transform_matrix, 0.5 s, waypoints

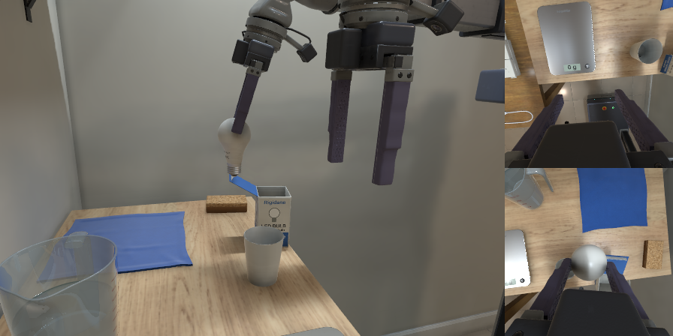R 871 -83 270, 27 -6 -96, -21 -98 0, 54. L 794 170 260, 0 0 -100, 0 -100 0, 80. Camera 1002 471 345, -27 -93 -27, -96 27 2
right matrix: 0.939 -0.210 0.272 0.871 -0.202 -0.978 -0.058 -0.083 0.278 0.000 -0.961 0.270; gripper: 0.054
left matrix: 1.000 0.001 -0.002 0.794 0.001 -1.000 0.000 0.170 -0.002 0.000 -1.000 0.260; gripper: 0.080

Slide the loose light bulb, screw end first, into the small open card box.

right matrix: 0.941 -0.203 0.270 0.771 -0.195 -0.979 -0.056 -0.138 0.276 0.000 -0.961 0.265; gripper: 0.051
left matrix: 1.000 0.001 0.000 0.793 0.001 -1.000 0.001 0.171 0.000 -0.001 -1.000 0.256
